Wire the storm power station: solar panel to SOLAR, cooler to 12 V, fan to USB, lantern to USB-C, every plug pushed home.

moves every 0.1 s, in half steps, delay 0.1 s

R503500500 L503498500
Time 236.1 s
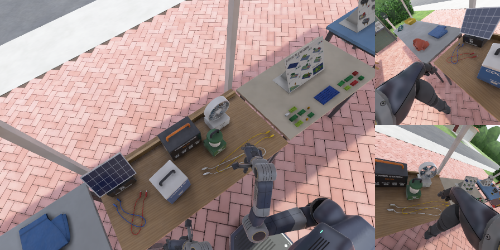C559 R537749343486599504508497600096t515488623i521606624m504606625r487607622l472604602e540760269 L452775258499596526598495521096t515512623i521394624m504394625r487393622l472396602e466753180

R503498500
R503496502500500503500
R501494506501502506500
R497490510503502510500e497504518
R495486516503502512500e495508526
R493482522504504515500e496506529
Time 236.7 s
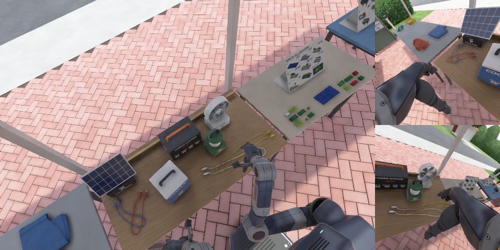C559 R536748345482598505509496600096t515488623i521606624m504606625r487607622l472604602e539760270 L452775258499596526598495521096t515512623i521394624m504394625r487393622l472396602e466753180

R491478526506504519500e497500530
R490472527506504522500e497504538
R489468529508504523500e498504543
R488464533508502526500e500502547
R488460536509502529500e502502554
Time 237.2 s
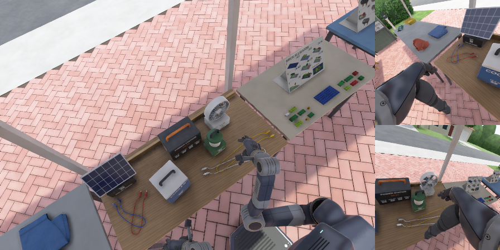C559 R532741352466593511514493599096t515488623i521606624m504606625r487607622l472604602e539760280 L452775258499596526598495521096t515512623i521394624m504394625r487393622l472396602e466753180

R491456536509502532500e505504561
R491452536509502532500e507508565
R491450536509500532500e512504571
R492450534507498530500e517506575
R495450531507498530500e521504573
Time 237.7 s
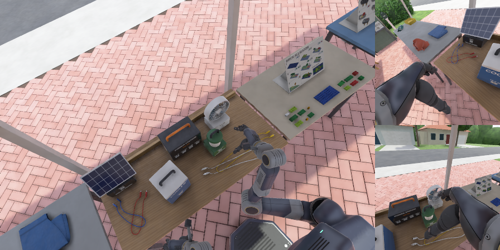C559 R527728363442579519517489598096t515488623i521606624m504606625r487607622l472604602e540761297 L452775258499596526598495521096t515512623i521394624m504394625r487393622l472396602e466753180

R497450528507496530500e525508573
R498454526504494528500e531506575
R501458523503492527500e539506579
R503462520501490526500e544508578
R505468516498490523500e553506579
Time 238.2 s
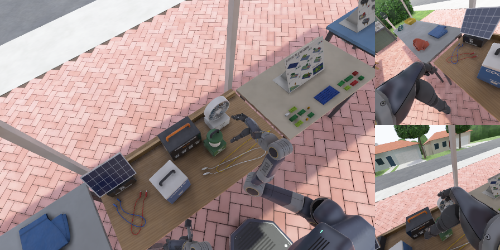C559 R524715370423560520516489598096t515488623i521606624m504606625r487607622l472604602e548762318 L452775258499596526598495521096t515512623i521394624m504394625r487393622l472396602e466753179

R506476515493488520500e558508576
R509482512492488517500e565506573
R513486510492488514500e568504566
R516490509494488511500e575506563
R516492509497488508500e588504563
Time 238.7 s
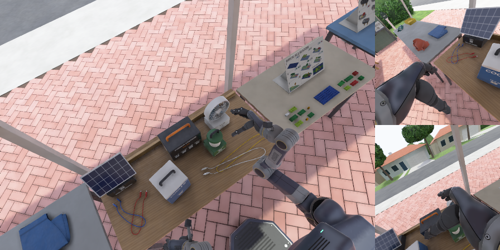C559 R525708374412547509508496600096t515488623i521606624m504606625r487607622l472604602e565763338 L452775258499596526598495521096t515512623i521394624m504394625r487393622l472396602e466753179

R515492506502486504500e594500558
R512498507509486502500e602504551
R508500506516486499500e614500545
R502510507519486494500e617496534
R497520508520486493500e615494523
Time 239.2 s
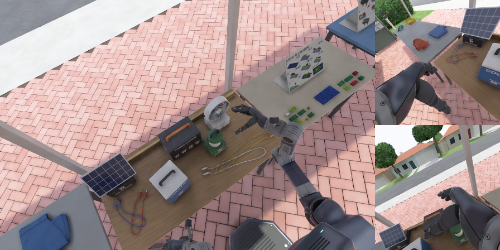C559 R527707376411545501497492600096t515488623i521606624m504606625r487607622l472604602e592763352 L452775258499596526598495521096t515512623i521394624m504394625r487393622l472396602e466753179

R496534509518484493500e615494513
R499548514512484491500e612494504
R507560520505488494500e609490494
R514566525498490496500e602490486
R523568529494492498500e594492480
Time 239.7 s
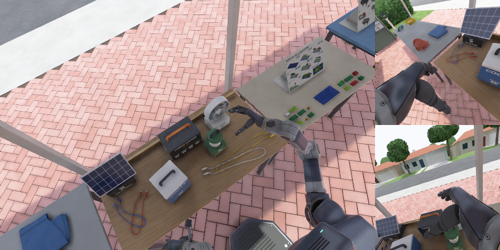C559 R527719380414551495483481597096t515488623i521606624m504606625r487607622l472604602e623761355 L452775259499596526598495521096t515512623i521394624m504394625r487393622l472396602e466753179

R531568533489496502500e585492476
R538566533485498504500e581490471
R542564534484502505500e574488468
R547560535482506507500e564490468
R549554534481508508500e557492467
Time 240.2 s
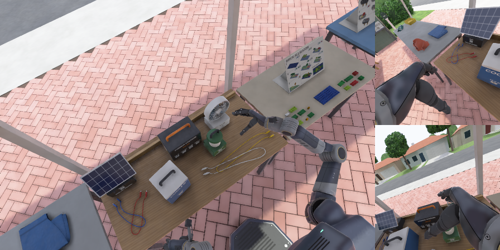C559 R535737389414549487481492598096t515488623i521606624m504606625r487607622l472604602e647758348 L452775259499597526598495521096t515512623i521394624m504394625r487393622l472396602e466753179

R551548533483510510500e547496470
R549542531484510508500e541494471
R547536527486510509500e536490472
R542530524488510509500e532492474
R537524517490510507500e522496481
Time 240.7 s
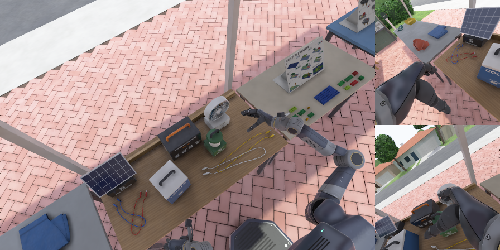C559 R548750398409539488489507599096t515488623i521606624m504606625r487607622l472604602e660756339 L452775259499597526598495521096t515512623i521394624m504394625r487393622l472396602e466753179

R529518514491508506500e515498486
R521514508495506504500e509498492
R514508505e508498493
R507502500499502502500e501498498
Re500500500
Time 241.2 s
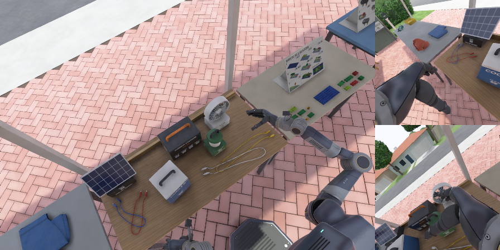C559 R555755402406533491495513599096t515488623i521606624m504606625r487607622l472604602e665756335 L452775259499597526598495521096t515512623i521394624m504394625r487393622l472396602e466753179

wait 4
R501498496
hold
hold
hold
R501498498 E502512
E504531
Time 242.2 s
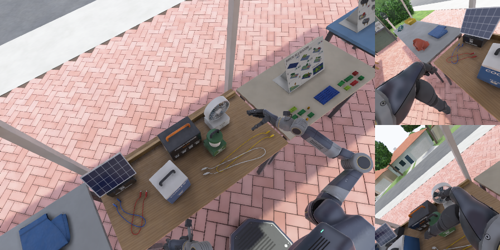C559 R555755402406533492496513599096t515488623i521606624m504606625r487607622l472604602e665756334 L452775259499597526598495521096t515512623i521394624m504394625r487393622l472396602e466753179

E507547
E506545
hold
hold
hold
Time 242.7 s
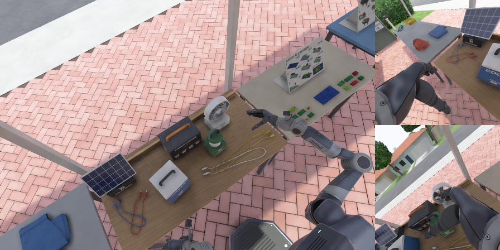C559 R555755402406533492496513599096t515488623i521606624m504606625r487607622l472604602e665756334 L452775259499597526598495521096t515512623i521394624m504394625r487393622l472396602e466753179

hold
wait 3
R502496497 L501498498
R502488497e499488502 L501490498e499490502
R501476498e499476502 L502476497e499476502
R501464498e499466502 L502464497e500466500
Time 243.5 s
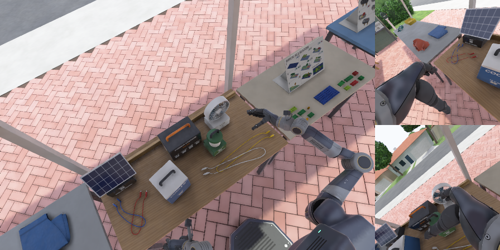C559 R555753402406533491496513599096t515488623i521606624m504606625r487607622l472604602e665755334 L452773259499597526598495521096t515512623i521394624m504394625r487393622l472396602e466752180

R501456498e496460502 L501456498e500460503
R501452498e496460502 L501452498e499458504
R500456497e498462503 L501456498e498462503
R501458496e499462502 L500462497e499462502
R501460496e499460502 L501462498e500460500
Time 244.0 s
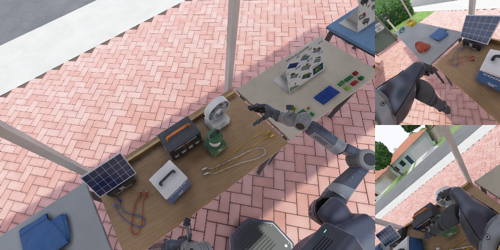C559 R555741402406533491496513599096t515488623i521606624m504606625r487607622l472604602e665744334 L453761259499596526598496521096t515512623i521394624m504394625r487393622l472396602e466742180

R501462498e499462502 L502462497e500462500
R501460498e499462502 L502460497e499462502
R501458498e499460502 L501460498e499460502
R501458498e499460502 L501458498e499458502
R501458498e499460502 L500458497e499460502
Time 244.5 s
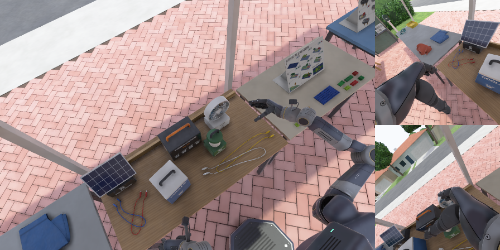C559 R555730402406533491496513599096t515488623i521606624m504606625r487607622l472604602e665733334 L453751259499597526598495521096t515512623i521394624m504394625r487393622l472396602e466731180

R502460497e499460502 L500460497e500460500
R502458497e499460502 L501460498e500460500
R502460497e499462502 L502462497e499462502
R501456498e498458503 L502458497e499460502
R500458497e499458502 L501458498e499458502
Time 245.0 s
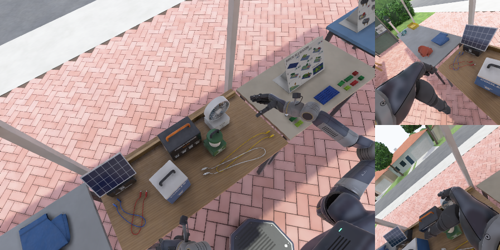C559 R555719402406533491496513599096t515488623i521606624m504606625r487607622l472604602e665723334 L453740259499597526598495521096t515512623i521394624m504394625r487393622l472396602e466720180

R500464497e499460502 L501464498e500460500
R502476497e500470500 L501476498e498470499
R502488497e499484502 L501488496
Re499496502
R501498498 L501498498
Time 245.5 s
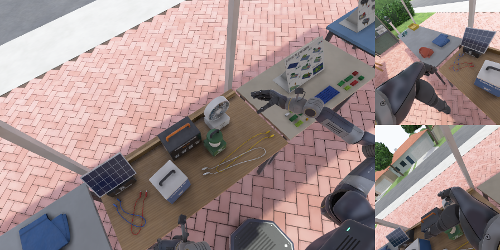C559 R555713402406533492496513599096t515488623i521606624m504606625r487607622l472604602e665714334 L453733258499597526598495521096t515512623i521394624m504394625r487393622l472396602e466711179

hold
hold
hold
B505498502
B514495506
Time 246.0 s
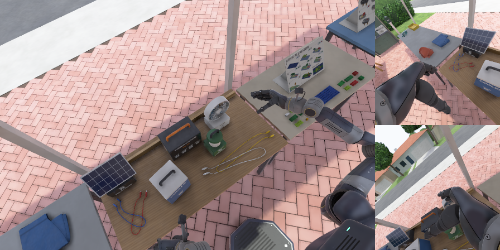C559 R555713402406533491496513599096t515488623i521606624m504606625r487607622l472604602e665714334 L452733259499597526598495521096t515512623i521394624m504394625r487393622l472396602e466711179

B526492510
B536489514
B544486517
B549484520
B551484520
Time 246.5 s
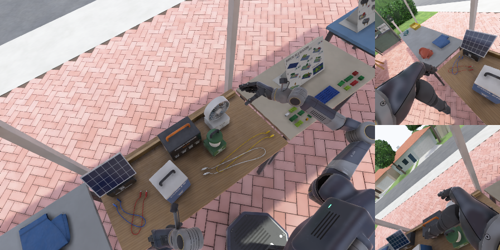C559 R540713418407533487491513599096t515488623i521606624m504606625r487607622l472604602e655714353 L445733270497596526596495526096t515512623i521394624m504394625r487393622l472396602e463711190

B549485520
B544486518
B538488515
B529491511
B518494507
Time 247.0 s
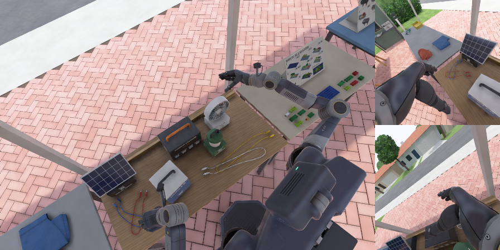C559 R518713439408533480484514598096t515488623i521606624m504606625r487607622l472604602e637714382 L433733285496597526594496532096t515512623i521394624m504394625r487393622l472396602e457711206

hold
hold
hold
hold
hold
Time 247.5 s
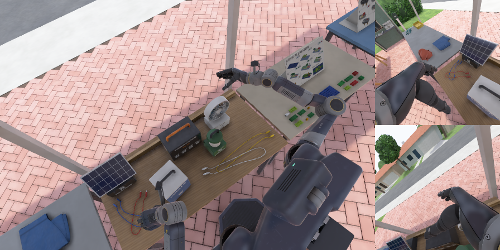C559 R516712439408533480483513598096t515488623i521606624m504606625r487607622l472604602e634714387 L433732284495596526594496533096t515512623i521394624m504394625r487393622l472396602e456711208

hold
hold
hold
hold
hold
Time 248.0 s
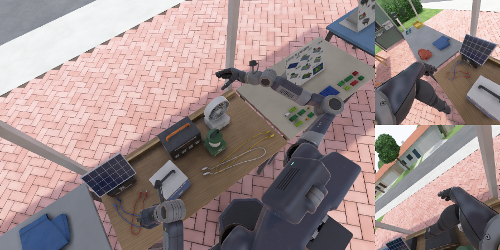C559 R515713441408533480483514598096t515488623i521606624m504606625r487607622l472604602e633714387 L432733286496597526594495533096t515512623i521394624m504394625r487393622l472396602e455711209

hold
Ri499500500m500491500r500498500
Ri497500500m500470494r500475500l501490505
Ri495500500m501447474r501445484l504460505
Ri495500500m502449453r502441459l507438483
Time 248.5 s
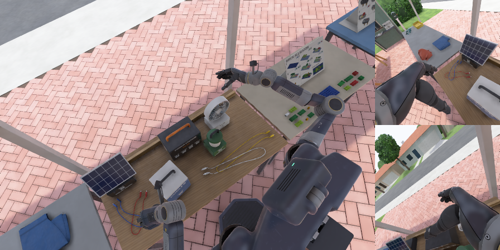C559 R515713441408533480483514598092t515488623i519606624m504585622r487591622l472598605e633714387 L432733286496597526594495533096t515512623i521394624m504394625r487393622l472396602e455711209

Rm502470457r502462446l506448457
Rm501491475r502487462l503476456
Rl500498473
Rr500500496l500500493
Rl501500498
